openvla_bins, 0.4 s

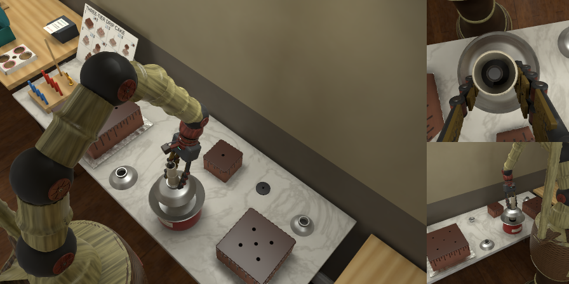R -130 125 1303, -27 74 61, -62 -62 48, 50. Base. Camera 1356, -2 -60 -80

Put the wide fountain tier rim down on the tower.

128 132 134 128 128 128 77 128 128 128
